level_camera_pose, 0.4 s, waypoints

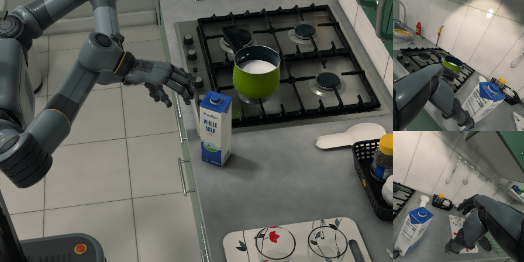R -86 1056 1217, 40 92 2, 89 -38 -25, 83, tips 16 -3 123, 28 96 125, 6 96 125, -17 96 122. L -78 1176 1369, 74 50 -45, -52 0 -85, 96, tips 17 13 122, 29 -104 124, 6 -107 125, -18 -107 121. Camera 1379, -2 70 72, 100 3 0
R478764554540592502589462475083t500500500i500500500m500500500r500500500 L480794592574550455448500415096t500500500i500500500m500500500r500500500

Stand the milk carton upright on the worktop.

R476763552543590504589459481083 L477790595574550455448500415096t500500501i500498499r500501500
